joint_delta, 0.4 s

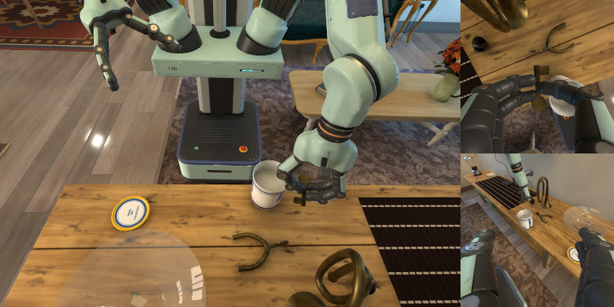R joints 6 -3 -7 143 67 39 -48, 485 -162 355, 57 64 -52, 71 -70 -10, 152, tips 0 -92 177, 15 90 178, -15 90 178. L joints -19 50 -30 78 -8 56 53, 734 227 181, 15 -4 -99, -28 -96 -1, 2, tips 0 14 159, 15 -11 160, -15 -11 160. Torso joints 377. Camera 994 43 653, -62 1 -79, -1 100 2

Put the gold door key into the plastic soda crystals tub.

R500499500500501498500500 L478354542742599189537498t500492495i500508496m500508496
